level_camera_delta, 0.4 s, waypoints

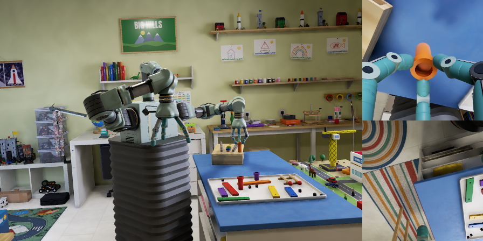R -61 225 1335, 0 100 0, 68 0 73, 142, tips 0 -82 147, 71 41 147, -71 41 147. L 346 384 2080, 0 100 -1, 79 -1 -62, 27, tips 0 23 146, 18 -10 146, -19 -10 146. Base. Camera 557, -1 11 99, 100 5 0

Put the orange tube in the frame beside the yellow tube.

R500500500500500500500 L494479668501498500485t500493498i492506496m508505496 B500500500
